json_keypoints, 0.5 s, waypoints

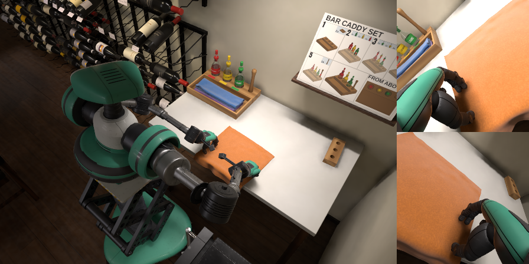R 367 -423 17, 1 1 -100, 100 -9 1, 46, tips 15 16 124, 24 77 125, 6 78 125, -10 40 66, -21 39 59. L 386 -192 17, 0 1 -100, -100 7 0, 47, tips 15 -16 125, 24 -77 126, 6 -78 125, -10 -40 66, -21 -39 60. Base. Camera -304 -698 1169, 49 41 -77, 63 -77 -1
{"right": {"points": [365.5, -424.7, 136.5, 333.9, -420.5, 16.2, 399.7, -426.3, 16.9], "thumb": [14.5, 16.2, 124.3], "index": [23.6, 77.1, 125.4], "middle": [6.0, 77.6, 125.0], "ring": [-9.6, 39.9, 66.2], "little": [-21.1, 38.8, 59.4]}, "left": {"points": [385.2, -192.5, 136.7, 352.5, -189.6, 16.6, 419.0, -194.2, 16.9], "thumb": [15.0, -15.8, 124.5], "index": [23.7, -77.2, 125.6], "middle": [6.4, -77.7, 125.2], "ring": [-10.2, -39.9, 66.0], "little": [-21.0, -39.2, 59.9]}, "base": [0.0, 0.0, 0.000]}

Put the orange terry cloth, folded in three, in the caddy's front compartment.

{"right": {"points": [365.6, -425.3, 133.3, 345.4, -422.0, 13.2, 387.9, -425.7, 13.5], "thumb": [15.6, 21.0, 124.3], "index": [23.6, 68.5, 125.4], "middle": [6.0, 69.5, 125.0], "ring": [-9.7, 39.8, 66.2], "little": [-21.5, 38.8, 59.3]}, "left": {"points": [385.6, -192.9, 133.4, 360.0, -190.2, 13.4, 411.5, -193.7, 13.4], "thumb": [14.8, -23.2, 124.6], "index": [23.8, -68.1, 125.6], "middle": [6.4, -69.0, 125.1], "ring": [-10.3, -39.8, 65.9], "little": [-20.6, -39.3, 60.0]}, "base": [-0.1, 0.0, 0.000]}
